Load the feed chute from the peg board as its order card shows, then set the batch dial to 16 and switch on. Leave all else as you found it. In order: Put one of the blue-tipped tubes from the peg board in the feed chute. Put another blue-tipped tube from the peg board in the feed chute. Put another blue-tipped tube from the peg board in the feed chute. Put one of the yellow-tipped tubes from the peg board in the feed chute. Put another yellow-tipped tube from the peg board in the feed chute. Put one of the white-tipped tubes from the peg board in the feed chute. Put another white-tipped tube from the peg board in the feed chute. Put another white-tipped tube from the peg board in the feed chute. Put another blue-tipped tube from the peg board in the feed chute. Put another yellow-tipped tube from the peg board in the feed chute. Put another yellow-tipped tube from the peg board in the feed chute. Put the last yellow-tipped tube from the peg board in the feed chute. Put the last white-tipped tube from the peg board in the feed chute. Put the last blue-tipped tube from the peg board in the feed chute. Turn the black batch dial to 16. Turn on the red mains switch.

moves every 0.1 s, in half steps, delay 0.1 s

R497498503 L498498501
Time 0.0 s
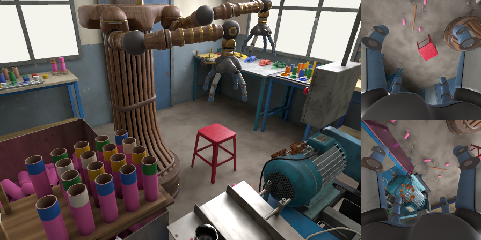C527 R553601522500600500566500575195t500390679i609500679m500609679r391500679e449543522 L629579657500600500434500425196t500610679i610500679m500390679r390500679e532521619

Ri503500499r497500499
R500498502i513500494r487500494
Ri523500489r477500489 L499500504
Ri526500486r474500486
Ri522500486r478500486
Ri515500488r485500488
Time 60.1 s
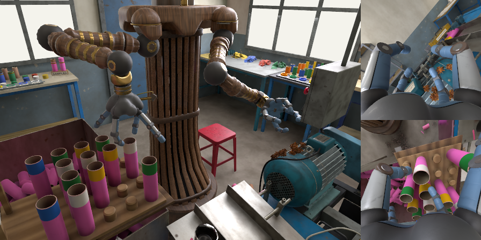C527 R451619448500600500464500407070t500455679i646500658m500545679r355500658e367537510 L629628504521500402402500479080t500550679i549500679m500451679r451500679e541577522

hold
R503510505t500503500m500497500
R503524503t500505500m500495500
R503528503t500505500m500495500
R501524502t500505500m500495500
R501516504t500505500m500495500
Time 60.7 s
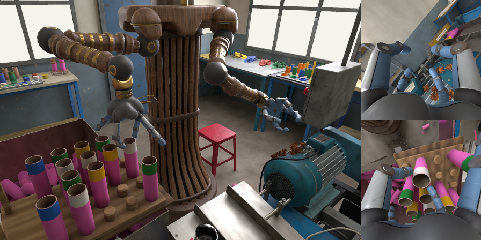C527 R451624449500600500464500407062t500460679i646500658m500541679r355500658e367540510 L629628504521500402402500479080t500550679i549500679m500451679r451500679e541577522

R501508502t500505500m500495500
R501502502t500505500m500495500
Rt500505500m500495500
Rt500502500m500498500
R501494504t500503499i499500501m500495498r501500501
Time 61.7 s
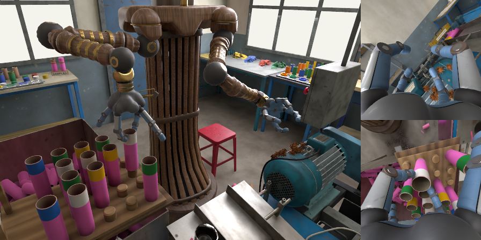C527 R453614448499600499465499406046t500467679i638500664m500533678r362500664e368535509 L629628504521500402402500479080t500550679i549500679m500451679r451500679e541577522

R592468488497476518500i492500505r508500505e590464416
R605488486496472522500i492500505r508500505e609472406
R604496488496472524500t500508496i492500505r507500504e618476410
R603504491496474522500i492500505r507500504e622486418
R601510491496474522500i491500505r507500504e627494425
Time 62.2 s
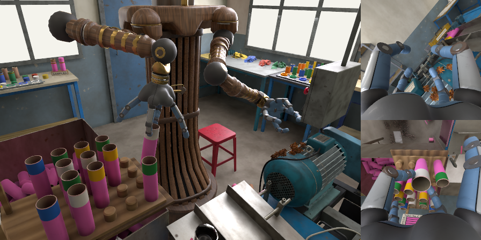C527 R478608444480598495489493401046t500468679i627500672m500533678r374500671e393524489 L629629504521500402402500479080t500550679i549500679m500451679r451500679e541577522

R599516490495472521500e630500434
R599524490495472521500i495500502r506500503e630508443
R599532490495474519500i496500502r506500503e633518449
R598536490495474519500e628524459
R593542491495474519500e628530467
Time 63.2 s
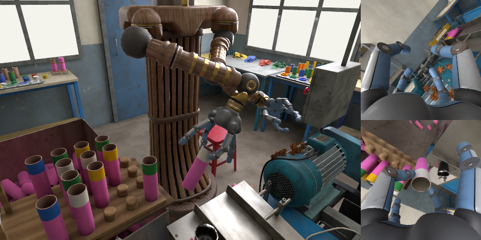C527 R529629436451583473539493408046t500468678i616500677m500533678r384500677e462534466 L629628504521500402402500479080t500550679i549500679m500451679r451500679e540577522

R587554491496476517500e616552513
R581552492496476515500e607550519
R566544494497480514500e590546521
R549534496496486509500e565536519
R525516498497492503500
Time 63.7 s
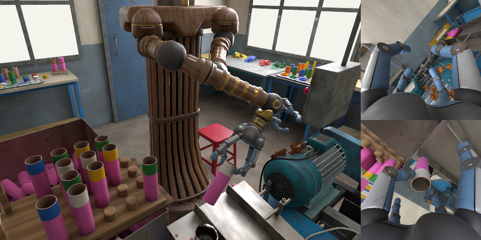C527 R550642432445574461557499418046t500468678i616500677m500533678r384500677e492546469 L629628504521500402402500479080t500550679i549500679m500451679r451500679e540577522

hold
R498498501
hold
hold
hold
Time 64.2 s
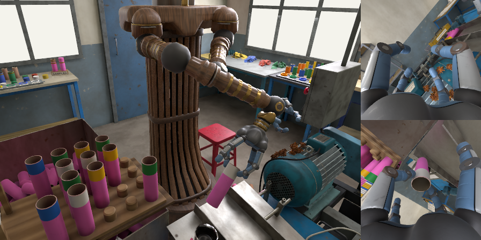C527 R552644432446573459559499419046t500468678i616500677m500533678r384500677e496548471 L629628504521500402402500479080t500550679i549500679m500451679r451500679e541577522

R500518506495500505500
R503542513494498509500
R506558518499498504500
R506564516504500493500e512542503
R507568514513500483500
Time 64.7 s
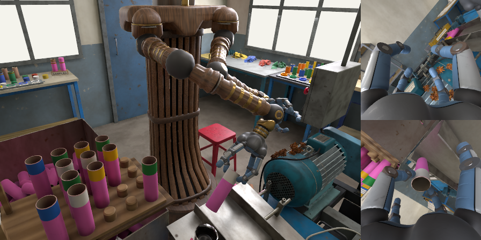C527 R553654434444571458560499420046t500468678i616500677m500533678r384500677e499554472 L629628504521500402402500479080t500550679i549500679m500451679r451500679e540577522

R508566510519500474500
R503564503522500469500
R500560500523498467500e439536480
R497558497522498469500e436532484
R497552497522500469500
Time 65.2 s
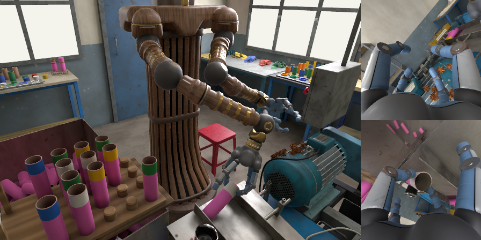C527 R555672436464589472560499420046t500468678i616500677m500533678r384500677e489563468 L629628504521500402402500479080t500550679i549500679m500451679r451500679e541577522

R498546500520500472500
R500540500516500477500
R501528502510500484500
R501518502507500489500
hold
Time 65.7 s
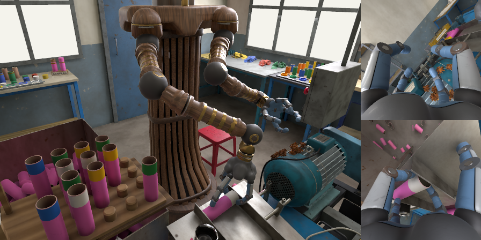C527 R556684436483597486559499420046t500468678i616500677m500533678r384500677e475572466 L629628504521500402402500479080t500550679i549500679m500451679r451500679e541577522

hold
hold
hold
R501502504t500506498i499500500m500491497
Rt500502499i499500500m500497499
R500502502t500499500i501500500m500501500r501500500
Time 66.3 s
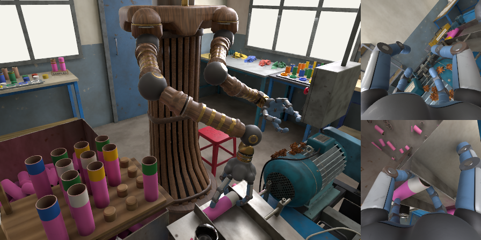C527 R556684436483598486559499420046t500468678i616500677m500534679r384500676e474574466 L629628504521500402402500479080t500550679i549500679m500451679r451500679e541577522

R500498502t500499500i501500500r501500500
R500478502t500498500m500502500
R500450502t500498499m500502499e495474495
R494420500500502498500t500494500i505500497m500505500r494500498e488454491
R485402500500506498500t500491500i516500491m500509500r483500491e471446491
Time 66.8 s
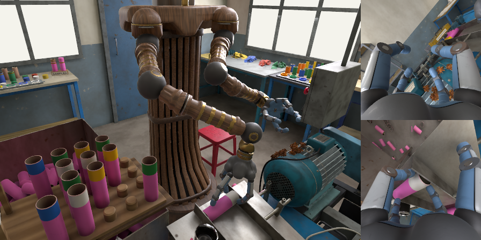C527 R556680436484598487559499420052t500465679i617500677m500536679r384500676e473571466 L629628504521500402402500479080t500550679i549500679m500451679r451500679e541577522

R467400500501516496500i521500487r482500490e455446491
R449404497501526494500i518500488r480500487e438448492
R439408495503530495500t500498500i514500489r485500489
R435410496503532495500i510500492
R433410495503532495500r494500495e425458503
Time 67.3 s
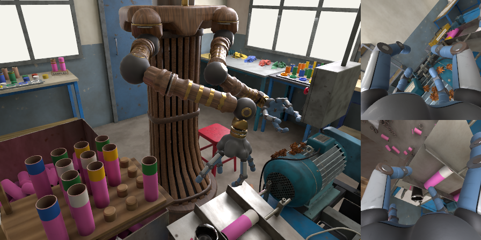C527 R546654435486599490545497411069t500456679i639500663m500545679r360500663e457555463 L629628504521500402402500479080t500550679i549500679m500451679r451500679e541577522

R433410495503532495500e430454507
R433412495503532495500e431454511
R429416494501532494500i501500499
R423422495501532494500
R415430495503530495500
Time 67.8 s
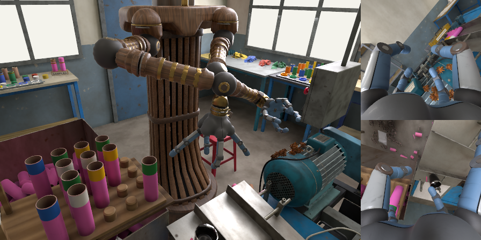C527 R527630434491599494516496401070t500455679i645500658m500545679r354500657e435542466 L629628504521500402402500479080t500550679i549500679m500451679r451500679e541577522

R409440493503526497500e421470527
R405450492503524497500e422472532
R401460493503522497500e421480535
R396472494501518496500
R394482494500514498500
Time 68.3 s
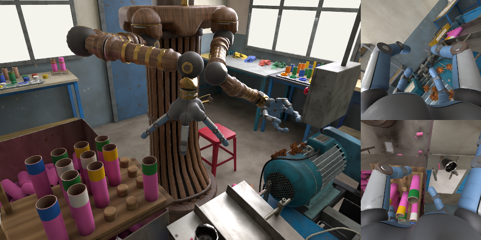C527 R502615431495600498491498400070t500455679i646500657m500545679r354500657e410534476 L629628504520500402402500480080t500550679i549500679m500451679r451500679e541577522

R392492493502512500500e427502541
R392496493502512500500e431500544
R392498493500512498500e432502549
R394500494500510498500e436510548
R392500493500510500500e442508547
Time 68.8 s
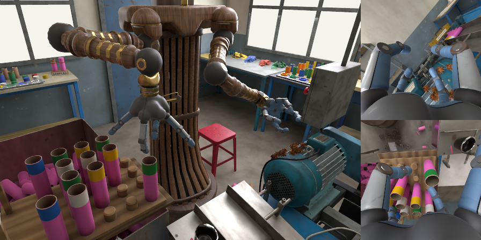C527 R472613429497600499479499402070t500455679i646500657m500545679r354500657e388533489 L629628504521500402402500479080t500550679i549500679m500451679r451500679e541577522

R392500493500510500500e446506548
R394500494500510498500e451508547
R394500494500512498500e455510546
R394502494500512500500e460512543
R396506494500510500500e465512541
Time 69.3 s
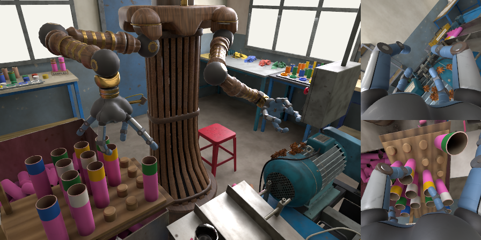C527 R442614426500600500469500405070t500455679i646500657m500545679r354500657e372535504 L629628504521500402402500479080t500550679i549500679m500451679r451500679e541577522

R404512494500508500500e470514536
R429520496500504500500e483518518
R455522499
R479514501
hold
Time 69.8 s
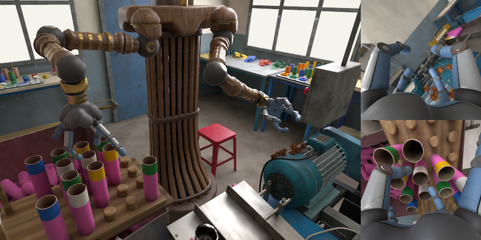C527 R419619425501600500464501407070t500455679i646500657m500545679r354500657e364539514 L629628504521500402402500479080t500550679i549500679m500451679r451500679e541577522

hold
hold
hold
hold
R501510502t500505500m500495500
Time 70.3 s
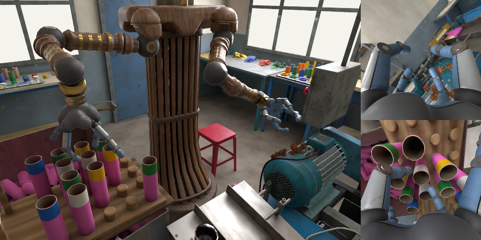C527 R419619425500600500464500407070t500455679i646500657m500545679r354500657e364539514 L629628504521500402402500479080t500550679i549500679m500451679r451500679e541577522

R503522503
R503526503t500505500m500495500
R503524503t500505500m500495500
R501518504t500505500m500495500
R501510504t500505500m500495500
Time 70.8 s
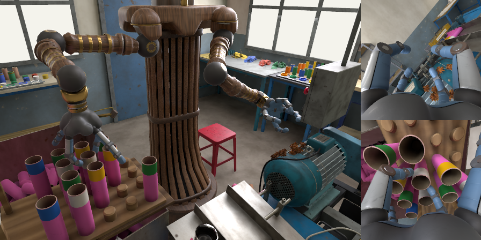C527 R419626425500600500464500407057t500462679i646500657m500539679r354500657e364543513 L629628504521500402402500479080t500550679i549500679m500451679r451500679e541577522

Rt500505500m500495500
Rt500505500m500495500
Rt500501499m500498499
R500492502t500503498i498500502m500494497r502500502
R500470502t500506497i493500506m500489495r507500506e505480497
R501440504t500508497i492500506m500488495r508500506
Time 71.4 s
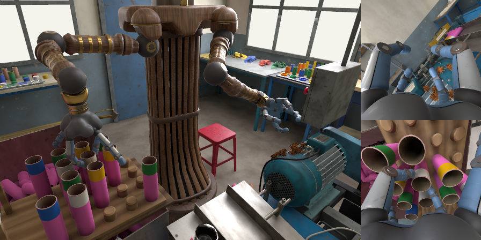C527 R419626425500600500464500407049t500466679i646500657m500535679r354500658e364544513 L629628504521500402402500479080t500550679i549500679m500451679r451500679e541577522

R503412505i492500506r508500506
R501394504t500508497i492500506r508500506e511452499
R501388502i492500505r508500505e512444501
R501388502i492500505r508500505e515446500
R508390502i492500505r508500505e520448495
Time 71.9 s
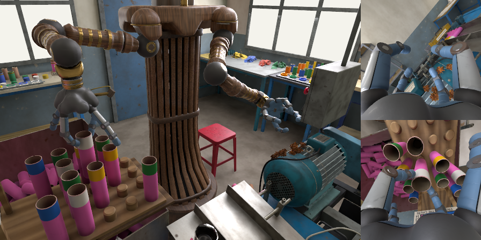C527 R419603425500600500464500407046t500467678i634500667m500533678r366500667e365531515 L629628504521500402402500479080t500550679i549500679m500451679r451500679e541577522

R520394503501498502500i492500505r508500505e526450488
R548410506500494506500i492500504r508500505e537448476
R575430507499488510500i492500504r509500504
R597458508499484512500i493500504r508500504
R609480509497484514500e559472447
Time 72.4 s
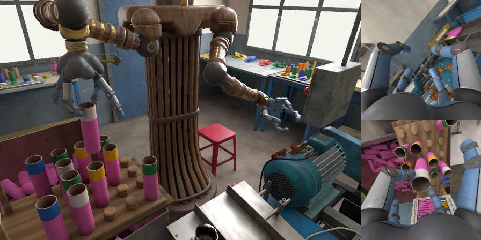C527 R428577425496600500469498405046t500468678i622500674m500533678r378500674e373516512 L629628504521500402402500479080t500550679i549500679m500451679r451500679e541577522

R611494512497484514500i496500502r503500502e566474445
R611498512498484514500e571480442
R611498512498482514500e575484441
R611498510497482512500e581484442
R611500512497484512500e587488444
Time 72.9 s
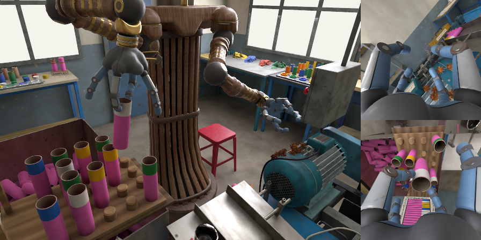C527 R458575427483598496485493401046t500468678i616500677m500533678r384500677e391509498 L629628504521500402402500479080t500550679i549500679m500451679r451500679e541577522

R611502512498482514500e593492443
R611512512498482514500e597498444
R609522511497482514500e600506447
R605532510497480514500e601512452
R600542511497478514500
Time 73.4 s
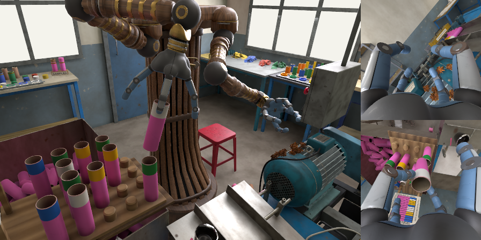C527 R488578428471595490502491400046t500468678i616500677m500533678r384500677e416506483 L629628504521500402402500479080t500550679i549500679m500451679r451500679e541577522

R594554512496480515500
R588564510496480515500
R582572509496480515500e600540466
R576578511497480514500e598542471
R571580512497480514500e593550474
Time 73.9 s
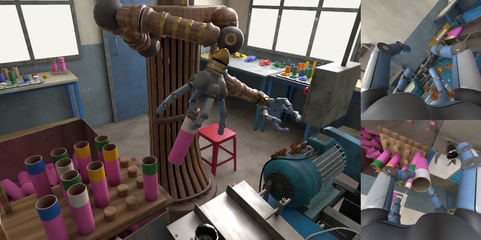C527 R513595429459589482523490403046t500468678i616500677m500533678r384500677e443513472 L629628504521500402402500479080t500550679i549500679m500451679r451500679e541577522

R568582509497480514500e594554479
R568584509497480514500e599558484
R568586509497480514500e598562490
R570586510497480514500e598562496
R568584509497480514500
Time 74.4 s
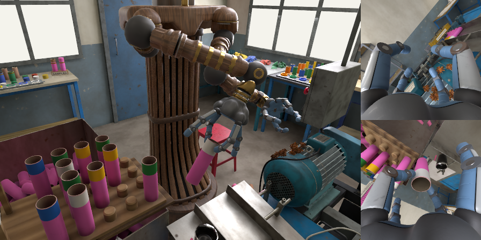C527 R532618431451582472541493409046t500468678i616500677m500533678r384500677e468527468 L629628504521500402402500479080t500550679i549500679m500451679r451500679e540577522

R567582511497480514500
R563580510497480514500
R554568508497484512500e582558517
R540552506498488508500e562544516
R522526504497492503500e532524510
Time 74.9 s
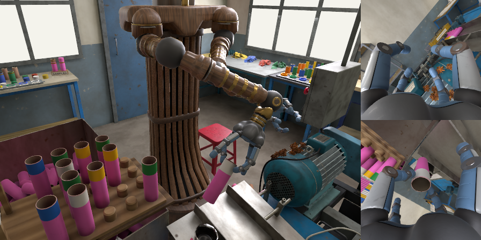C527 R549640432446574461557499418046t500468678i616500677m500533678r384500677e493544470 L629628504521500402402500479080t500550679i549500679m500451679r451500679e540576522

hold
hold
R496498501500500498500
R499502504
R500520508497500503500
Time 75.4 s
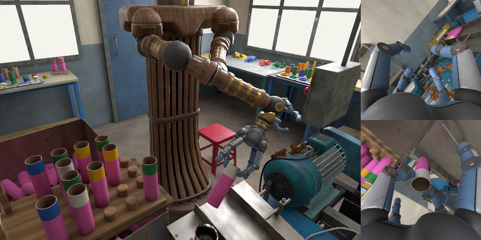C527 R552644432446573459560499420046t500468678i616500677m500533678r384500677e496546471 L629628504521500402402500479080t500550679i549500679m500451679r451500679e541577522

R501540513494500509500
R502556515497500503500
R506564518504500493500e508540502
R507566514513500483500
R508564510519498474500
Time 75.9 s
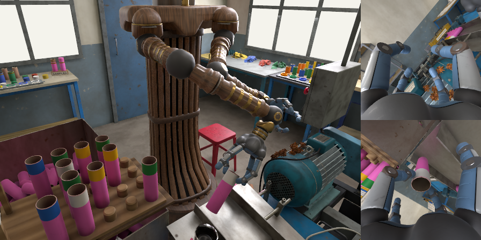C527 R553656435445572458559499419046t500468678i616500677m500533678r384500677e500555472 L629628504521500402402500479080t500550679i549500679m500451679r451500679e541577522

R503562503522498469500
R500562500522500469500e437536482
R499558498522500469500e436538484
R499552498522498469500e436540486
R497546497522498472500e443540489
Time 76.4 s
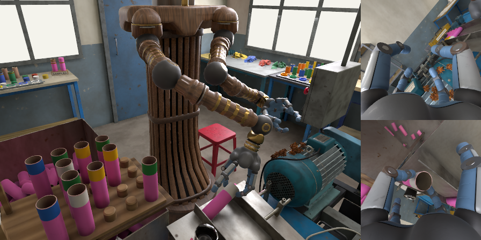C527 R555674436467591474559499420046t500468678i616500677m500533678r384500677e486564467 L629628504521500402402500479080t500550679i549500679m500451679r451500679e541577522

R498538500516500477500
R500528502510500484500
R501516502507500489500
R503508505
hold
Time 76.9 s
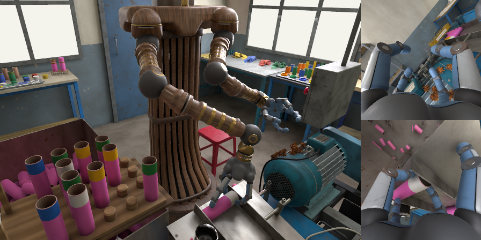C527 R555684436483598487560499420046t500468678i616500677m500533678r384500677e474572466 L629628504521500402402500479080t500550679i549500679m500451679r451500679e540577522

hold
hold
R500502502t500506497m500492497
Rt500502499m500497499r501500500
R500502502t500499500m500501500r501500500
R500500502t500499500m500501500r501500500
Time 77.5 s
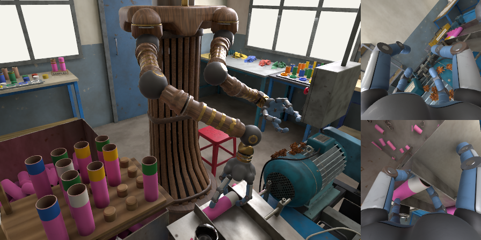C527 R556685436483598486560499420048t500467678i616500677m500534679r383500676e475572466 L629628504521500402402500479080t500550679i549500679m500451679r451500679e540577522

R500480502t500498500m500502500r500500501
R498452501t500498500m500502500
R492420498500502498500t500494500i509500496m500506500r492500496e484456492
R485404496500504498500t500491500i516500491m500508500r484500491e473446491
R464406487502508499500t500492500i517500490m500507500r483500490e454450492
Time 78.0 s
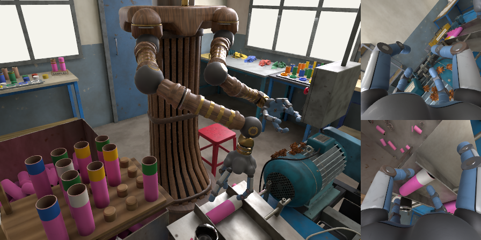C527 R555673435484598487559498419057t500462679i620500675m500538679r379500675e471566465 L629628504521500402402500479080t500550679i549500679m500451679r451500679e540577522

R441416479503512497500i516500489r484500489e438454492 Le500498500
R429424471503516495500i512500492r488500491e427458494
R424428468503516495500i509500494m500501500r490500491e426462500
R424428468503516497500i506500496r493500494e431462503
R427428471503518497500i506500496
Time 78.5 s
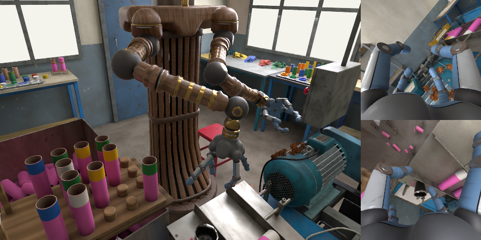C527 R537651428488599490548498412069t500456679i641500661m500544679r358500660e452552463 L629628504521500402402500479080t500550679i549500679m500451679r451500679e541577522

R427428471503518497500
R425428470503516497500r499500499e435472512
R425428469503516497500e443466514
R425430469501516496500i501500499e444466517
R422434468501516496500e444472519
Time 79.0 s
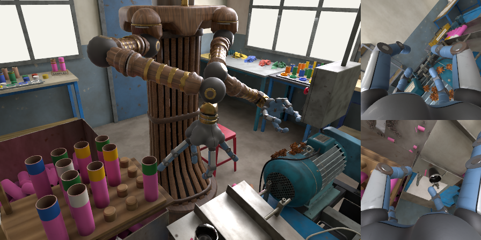C527 R517632420491599494533498406069t500456679i645500659m500544679r355500658e432542467 L629628504521500402402500479080t500550679i549500679m500451679r451500679e541577522

R417440468503516497500e446480519
R414448466503516497500i502500498e447486520
R412456463503514497500e451488521
R409464462501512496500e454494519
R407470462501512496500e456498520
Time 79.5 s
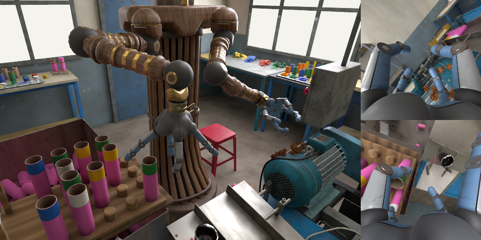C527 R493617409495600498520499402069t500456679i644500659m500544679r354500657e415535473 L629628504521500402402500479080t500550679i549500679m500451679r451500679e541577522

R403478461500512498500e460502519
R403486461500510498500i503500497e467506514
R403494461500510498500e470512513
R402498463500510498500e475514510
R402500463500508498500e480518507
